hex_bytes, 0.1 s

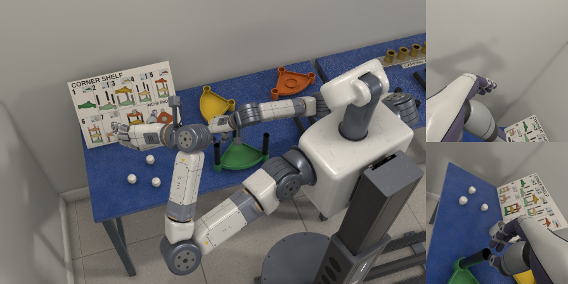R -33 1435 1039, -6 99 8, -97 -8 23, 9, tips 15 35 124, 24 59 125, 6 59 125, -10 40 67, -21 39 60. L -254 1015 813, -39 45 81, 91 3 42, 96, tips 15 12 123, 21 -106 124, 4 -106 125, -13 -107 122, -28 -104 102. Base. Camera 1632, -3 81 58, 100 3 0

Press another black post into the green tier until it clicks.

7F57F7862800800800E75800800800800800800800800800800800800800800800800800800800800800000800800800800800800800800800800800800800800800800800800
